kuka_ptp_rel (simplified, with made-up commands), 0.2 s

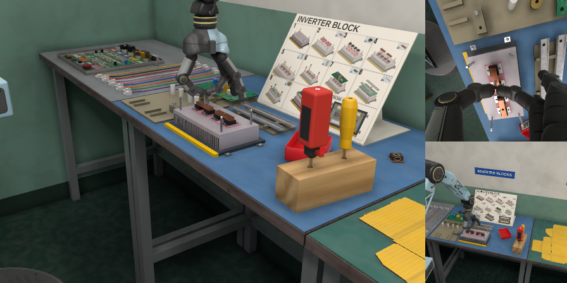R joints 25 31 6 110 -7 40 7, 634 -221 90, -3 -2 -100, 93 -36 -2, 1, tips 0 -15 158, 30 95 176, 0 10 160, -30 95 176. Torso joints 460. Base. Camera -87 -1140 457, 58 71 -40, 78 -63 0

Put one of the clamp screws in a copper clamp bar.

PTP_REL {A1 -0.13, A2 0.61, A3 -0.13, A4 0.12, A5 -0.10, A6 -0.73, A7 0.13}
GRIP(0.0)
